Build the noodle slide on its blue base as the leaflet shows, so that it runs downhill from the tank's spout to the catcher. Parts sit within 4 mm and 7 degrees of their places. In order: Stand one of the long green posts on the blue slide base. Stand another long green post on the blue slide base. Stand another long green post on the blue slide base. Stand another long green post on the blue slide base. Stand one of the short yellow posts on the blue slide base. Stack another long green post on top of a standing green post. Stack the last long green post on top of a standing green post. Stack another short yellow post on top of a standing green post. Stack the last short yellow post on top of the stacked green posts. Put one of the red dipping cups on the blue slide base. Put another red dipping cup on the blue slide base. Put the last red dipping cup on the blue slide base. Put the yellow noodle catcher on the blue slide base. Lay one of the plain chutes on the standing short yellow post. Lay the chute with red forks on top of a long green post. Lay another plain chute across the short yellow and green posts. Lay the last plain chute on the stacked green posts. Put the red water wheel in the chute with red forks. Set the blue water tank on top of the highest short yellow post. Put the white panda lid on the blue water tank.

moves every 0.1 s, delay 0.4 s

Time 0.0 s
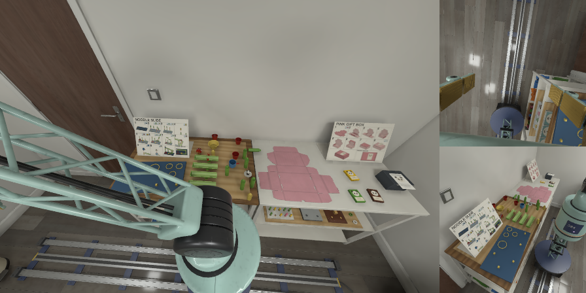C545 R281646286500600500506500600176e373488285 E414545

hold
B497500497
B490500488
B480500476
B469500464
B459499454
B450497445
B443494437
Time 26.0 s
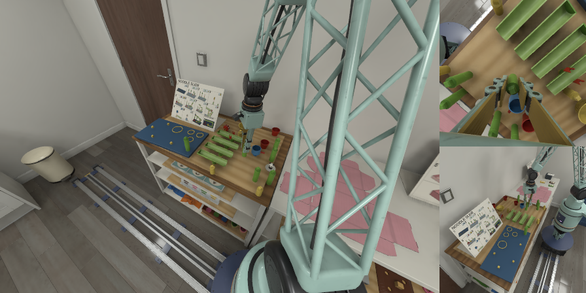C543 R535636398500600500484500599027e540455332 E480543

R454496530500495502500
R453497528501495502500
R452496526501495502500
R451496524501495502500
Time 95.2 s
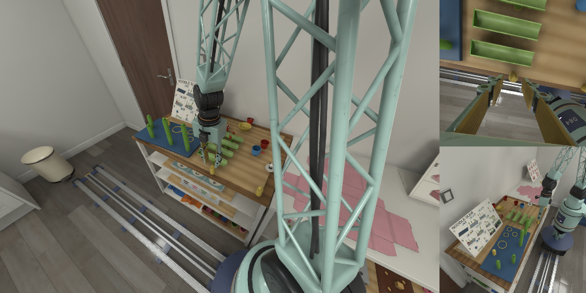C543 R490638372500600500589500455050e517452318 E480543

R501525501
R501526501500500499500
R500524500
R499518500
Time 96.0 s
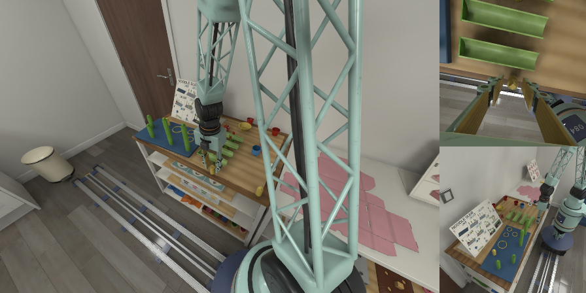C543 R491651373501600499589499455050e511458330 E480543

hold
R500500500500500500471
hold
hold
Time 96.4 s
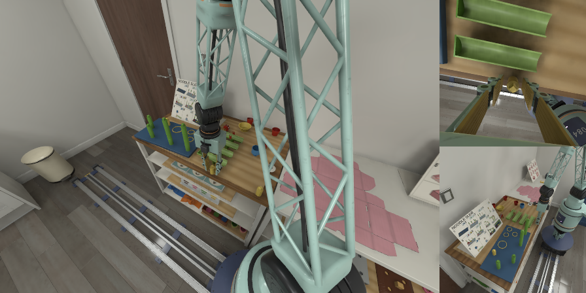C543 R491654373501600500589499455050e510460333 E480543

hold
hold
hold
R500497500
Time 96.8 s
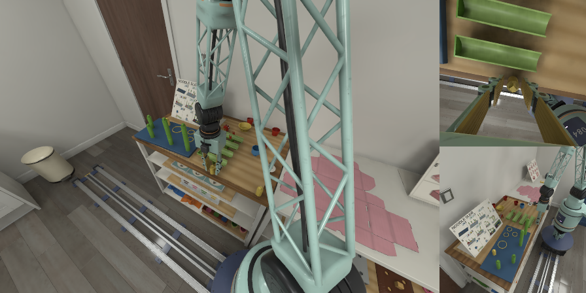C543 R490654373501600500589499455041e510460333 E480543

R500491500500501501493
R496483501500502501504
R490476502500503500500
R477474505500505500500
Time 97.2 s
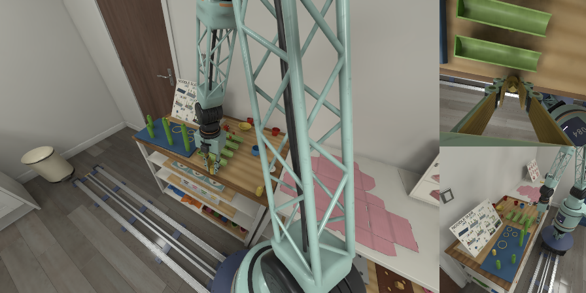C543 R491654373501600500589499455027e510460333 E480543

R463477508500508500500
R451483511500509500500
R446487512499509500500
R444490513499509502500
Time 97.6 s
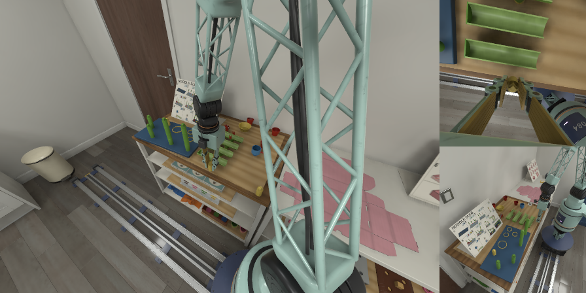C543 R488646374500600500587500452027e512457327 E480543

R443490513500509503500
R444490514501509503500
R445489517501509502500
R447489522500510502500
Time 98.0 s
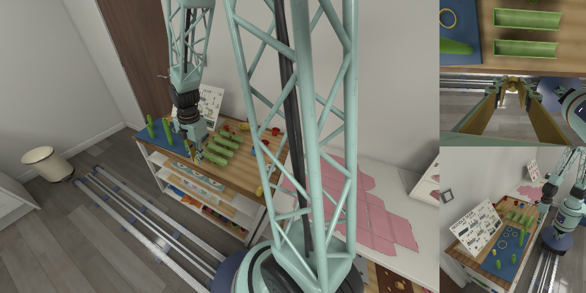C543 R468638378502600500580498440027e505457322 E480543

R449490526500510502500
R451489530500510502500
R454489534501510502500
R458489538501510502500
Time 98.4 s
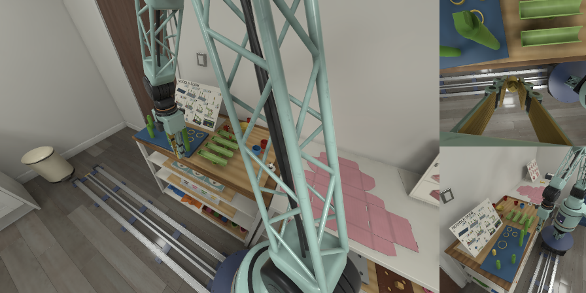C543 R445634385502600500571499430027e494460323 E480543

R461490541501509502500
R464490544501509502500
R466491547502510502500
R468490549502510502500
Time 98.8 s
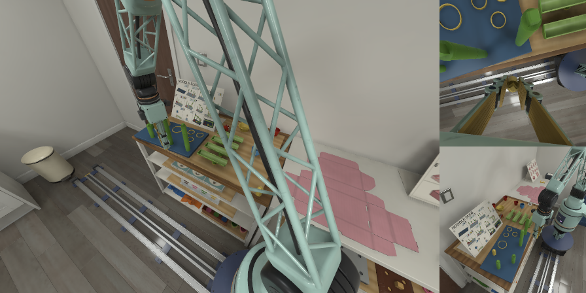C543 R425629398502600499560498420027e484467329 E480543

R469491549502509501500
R471491547502509501500
R473492543502508501500
R476493536502507501500
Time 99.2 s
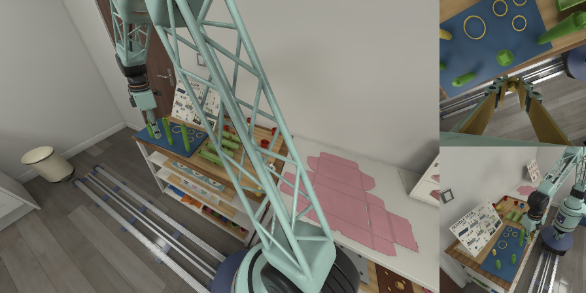C543 R410624416501600498548498412027e476477339 E480543

R479495529502506502500
R483497521502504501500
R489497514502503501500
R492499508
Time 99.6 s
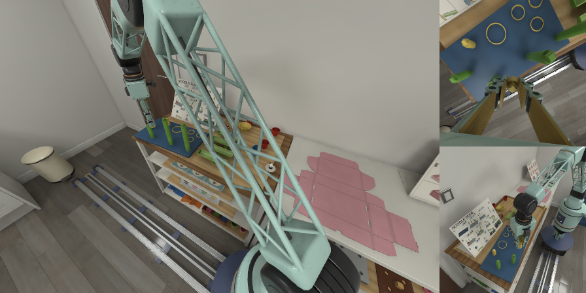C543 R399620433501600498538498408027e469491351 E480543

R497500503501501501500
hold
hold
hold
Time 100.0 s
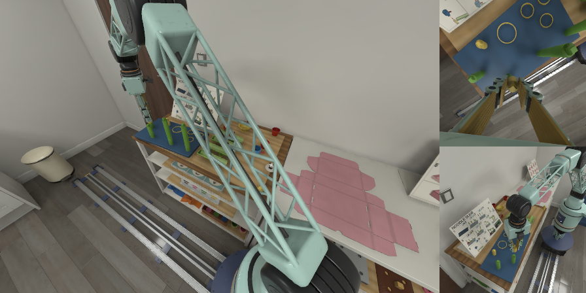C543 R392618442501600499532499405027e464499356 E480543

R494501501
R488502502
R487506502
R490509502
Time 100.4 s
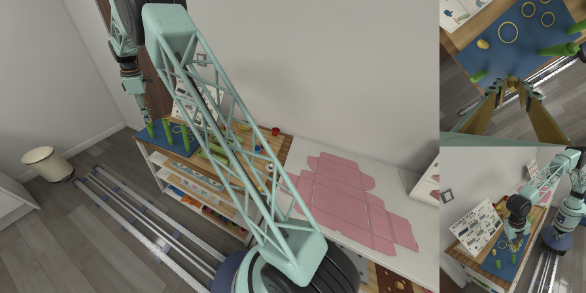C543 R391618443500600500531500405027e464499356 E480543

R494508502
R498507501
R500507500
R501507500
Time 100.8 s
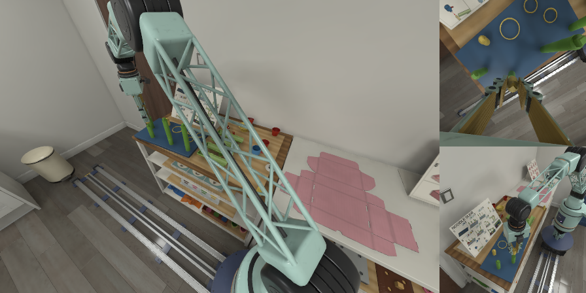C543 R388619444500600500531500405027e461502357 E480543

R501507500
R500508500
R500508500
R500508500
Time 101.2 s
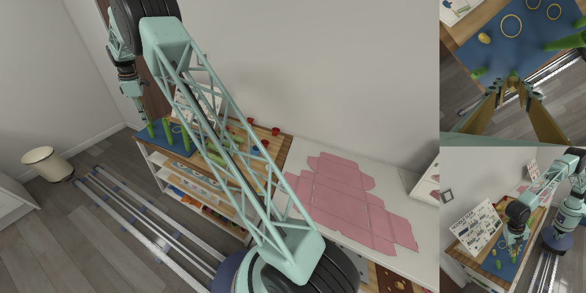C543 R386622444500600500531500405027e460504358 E480543

R500505500
hold
R500502500500499500500
hold
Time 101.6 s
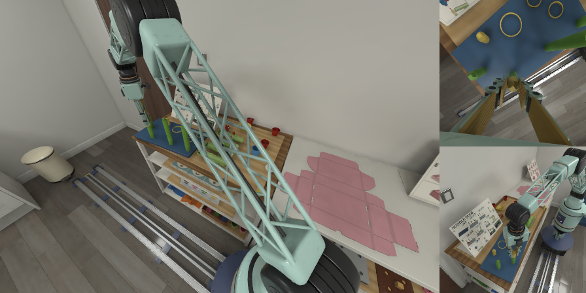C543 R386626444500600500531500405027e460505359 E480543

R500501500500500500500
hold
R500502500500500500517
hold
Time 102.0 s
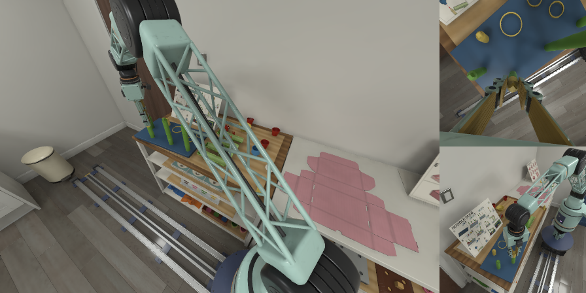C543 R386626444500600500532500405027e459506359 E480543

hold
hold
R500498500
R500492500
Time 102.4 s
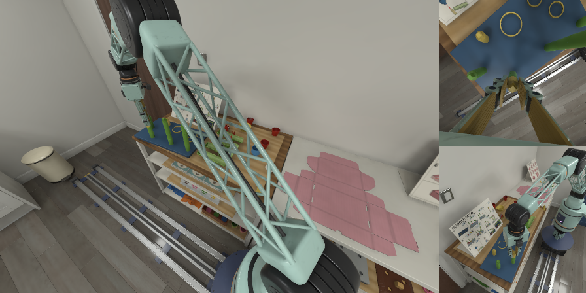C543 R386626444500600500532500405029e459506359 E480543

R500485500
R500475500
R501466499
R505457494498498500500
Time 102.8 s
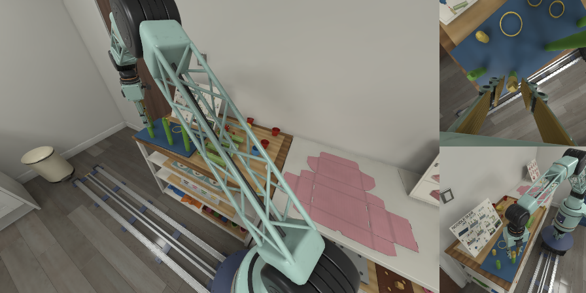C543 R386626444500600500532500405044e459506359 E480543

R510454487497495501506
R521461476496494502500
R531474467496494502500
R537489461496494501500
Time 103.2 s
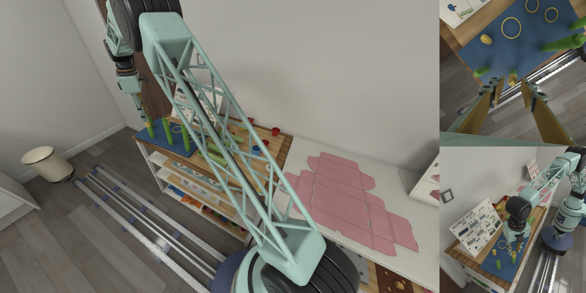C543 R387615444500600500532500405044e461502357 E480543

R539498459495493501500
R539505458495493501500
R539507459495493501500
R538509459495494501500
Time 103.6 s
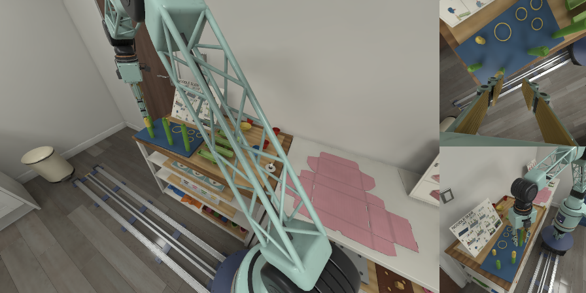C543 R396601433497600496540497408050e470489350 E480543

R539511459494494501500
R540511459494493501500
R540511461495493501500
R541511462495494501500
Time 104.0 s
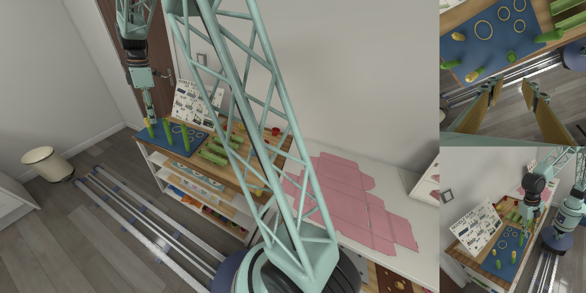C543 R413603416494599491549495413050e483473339 E480543

R542511462495493501500
R543511464495493501500
R544511466495493501500
R545512467495493502500
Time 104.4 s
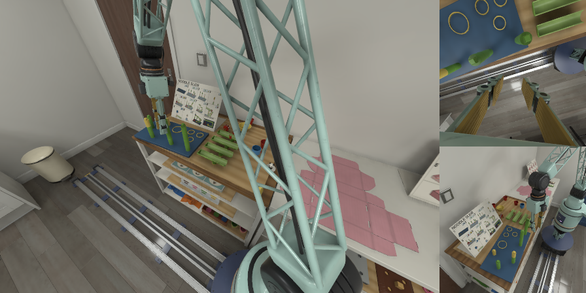C543 R427607401492599486556493418050e494464330 E480543

R546512469495493502500
R547511470495494502500
R548511472495494501500
R550511474495493501500
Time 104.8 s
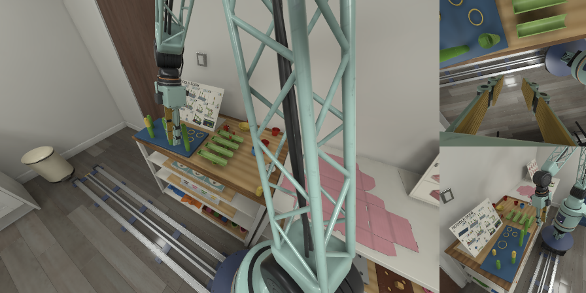C543 R445611386490598481564492424050e504457323 E480543

R550512476496493501500
R551512478496493502500
R552511478496493502500
R553511480496493501500
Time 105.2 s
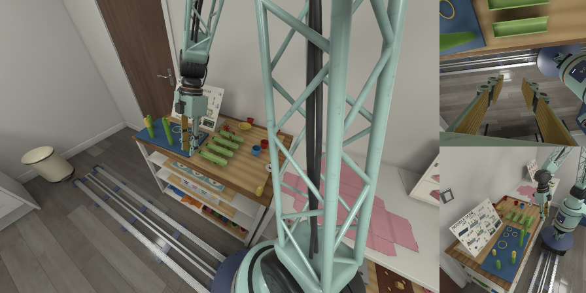C543 R467616372486596474572491431050e515453319 E480543

R553511481496493501500
R554511482496493501500
R554512483497493501500
R554511483497493501500
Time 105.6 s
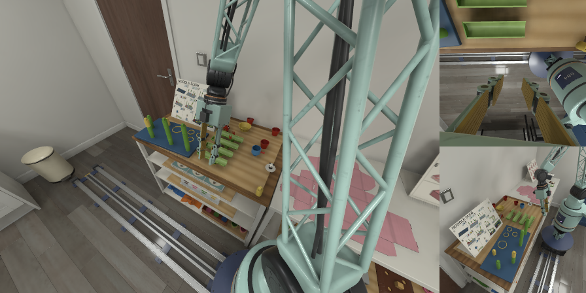C543 R489621362483593468579493439050e525451318 E480543

R554511484497493501500
R554512484496493501500
R553512483497493501500
R549511483497494500500
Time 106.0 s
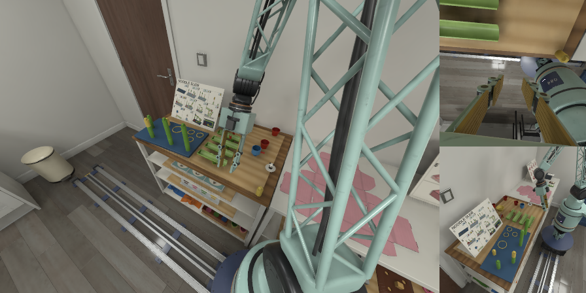C543 R511626355481591463584496446050e535450320 E480543

R544509483497494500500
R536511487498494500500
R528513489498495499500
R517513493498496498500
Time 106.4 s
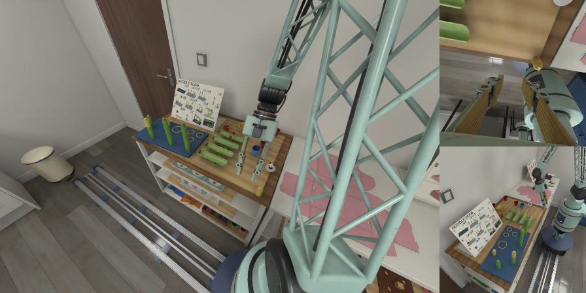C543 R533630348478588459588500453050e547452325 E480543

R509511498499497498500
R503507500
hold
R500500500500499499500
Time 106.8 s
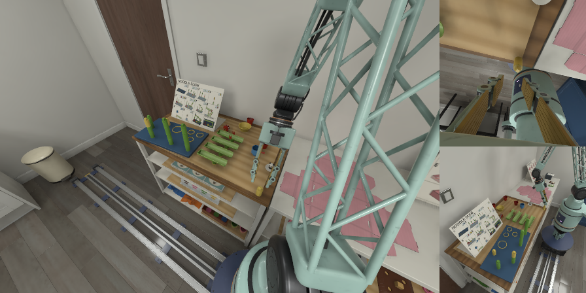C543 R547635342478587455591502458050e557454329 E480543

hold
R500501500
R500507500
R499515499
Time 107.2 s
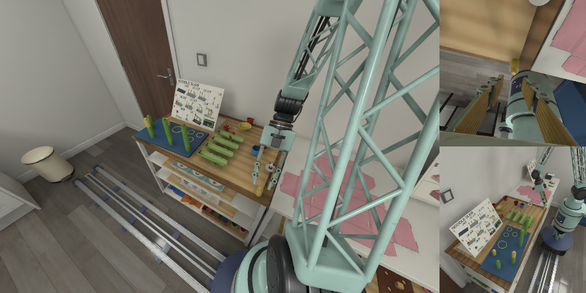C543 R548637342480587454592500460050e558456333 E480543

R499523500
R500528500
R501527500500500499500
R500522499
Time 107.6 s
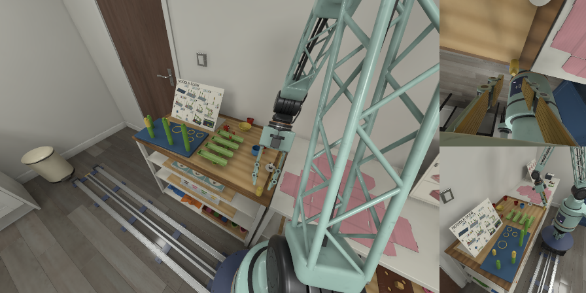C543 R548639342480587454592500461050e557457334 E480543

R500516500
R500511500
R500505500
hold
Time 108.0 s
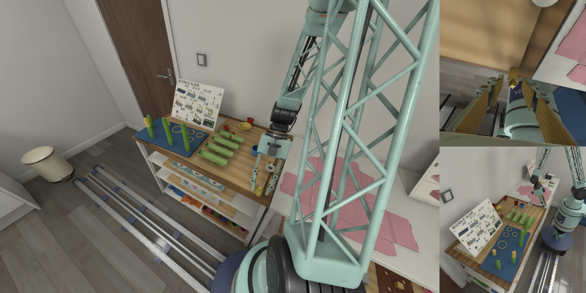C543 R548649342480586453592500461050e559464345 E480543

hold
R500500500500500500471
hold
hold
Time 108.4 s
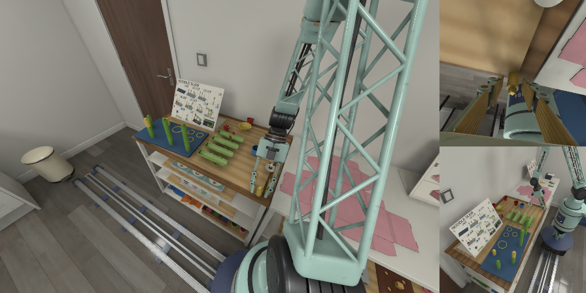C543 R548654342481586453592499461050e560467351 E480543

hold
hold
hold
R500499500500500500493
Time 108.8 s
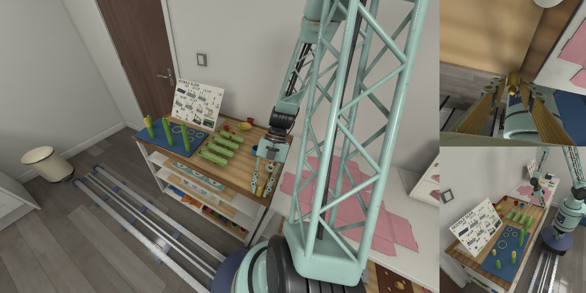C543 R548654342481586453592499461030e559467350 E480543

R500495501501500501504
R499488501
R497478502500499500500
R492471504500497500500
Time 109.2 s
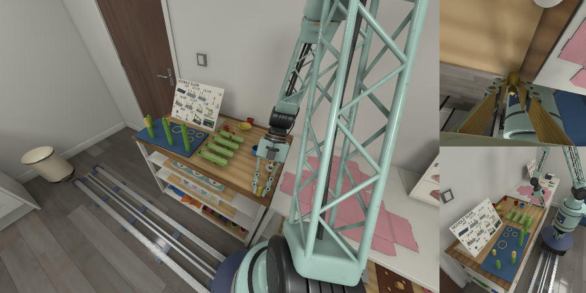C543 R548654342481586453592499461027e559467350 E480543

R483466510499495500500
R474465517499495500500
R465468523498494501500
R460473526498494502500
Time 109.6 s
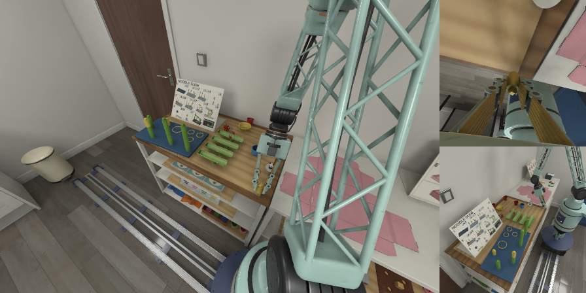C543 R547647343481587455592500462027e558463345 E480543

R457478528499495502500
R457480528499495502500
R456481529500495503500
R456481529499495503500
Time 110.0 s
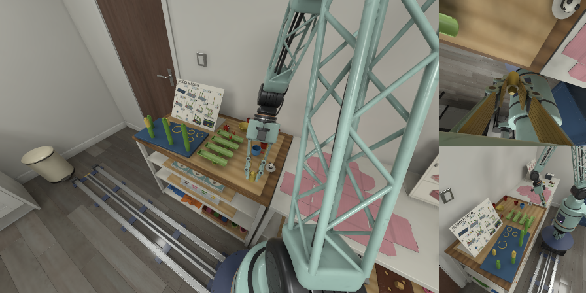C543 R535633350487587453595498470027e548456333 E480543

R456481528499495503500
R456481529500495502500
R455481529500495502500
R455481529500495502500
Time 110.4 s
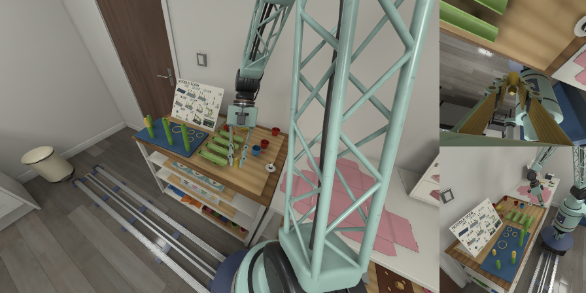C543 R517624362491587451598498479027e536456333 E480543

R456482529499495502500
R456481529499495502500
R456482529500495502500
R456482529500495502500
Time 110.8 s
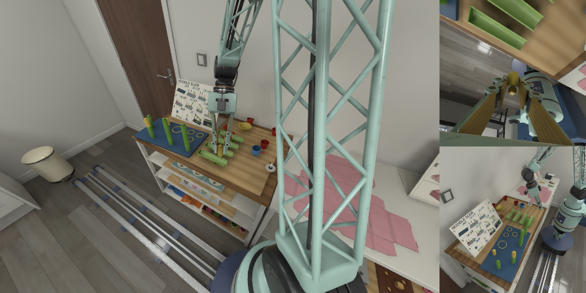C543 R499615374495587451599498488027e526458335 E480543

R456482529500495501500
R456482529499495501500
R459483526499495501500
R463485524500496502500
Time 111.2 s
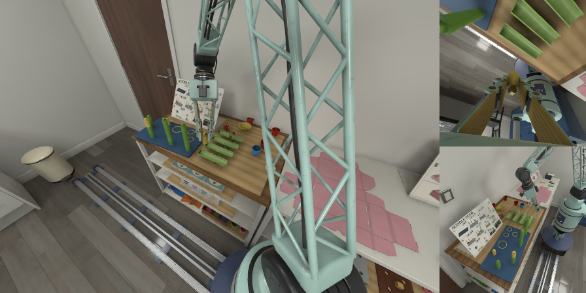C543 R481607386499587450600499496027e516462339 E480543

R470488519500497502500
R476491515500497501500
R483495511500498501500
R489497507
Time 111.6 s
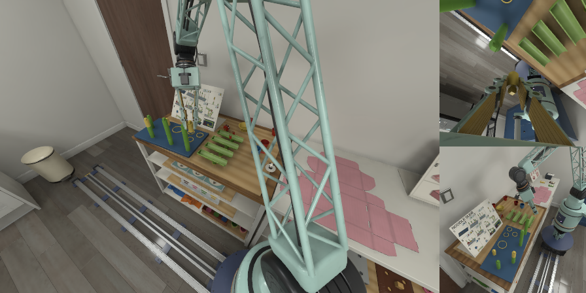C543 R463599398504586450600499505027e506469345 E480543

R495498504500500501500
hold
hold
hold
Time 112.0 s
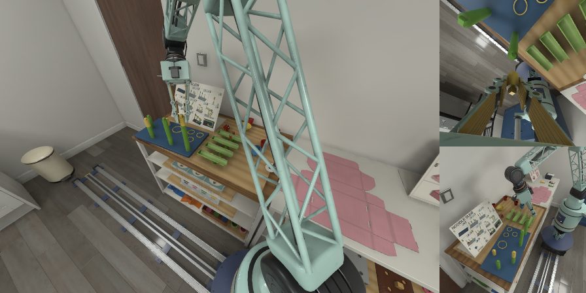C543 R454595404505587450600499509027e499474349 E480543

R498501505
R497501511
R497502517499499500500
R497503518
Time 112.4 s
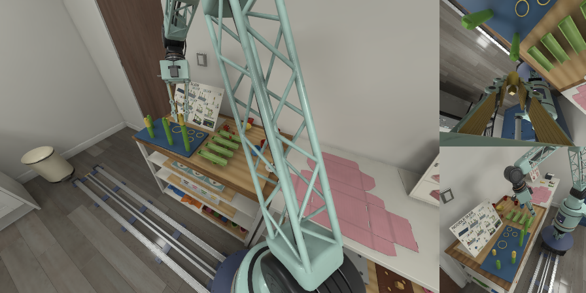C543 R453595404504587450600500509027e499474350 E480543

R497506515
R498508510
R499508505500500500500
R500506502
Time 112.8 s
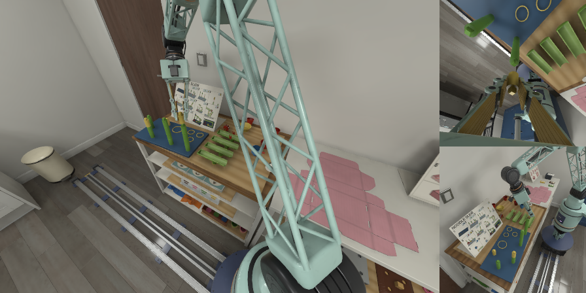C543 R452595409505586450600500510027e498477353 E480543

R500506500
R500506499501500500500
R500508500
R500508500
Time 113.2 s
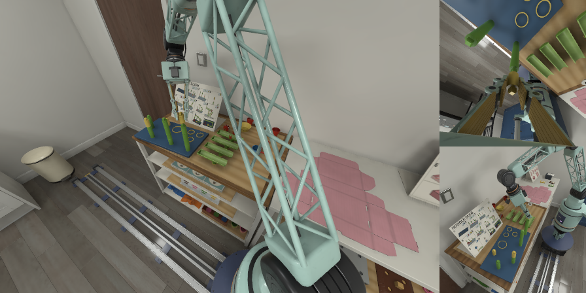C543 R451598413505586449600500510027e496481358 E480543

R500509500
R500508500
R500505500
hold
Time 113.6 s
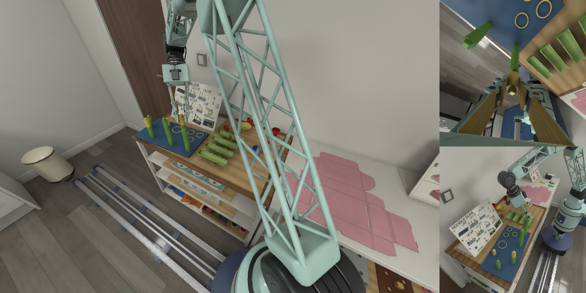C543 R451601413505586450600500510027e496482359 E480543

hold
R500500500500500500517
hold
hold
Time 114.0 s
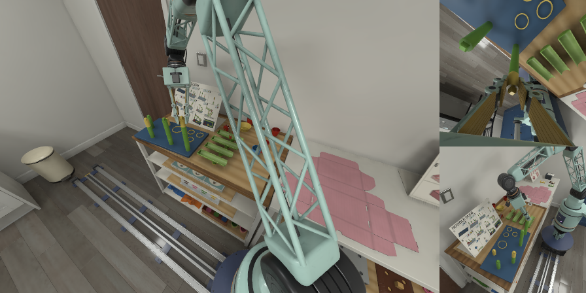C543 R451604413505586449600500510027e495483359 E480543

hold
hold
hold
R500496500
